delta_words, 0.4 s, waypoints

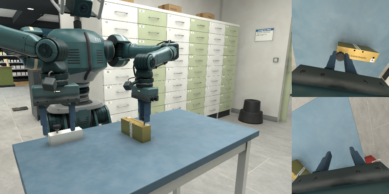R -238 191 522, 0 100 0, -87 0 -48, 58. L -5 224 730, 0 100 0, -59 0 81, 25. Base. Camera 320, 0 19 98, 100 0 0

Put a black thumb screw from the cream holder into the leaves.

R right 0 L down 15 cw 16 close 10 B500500500
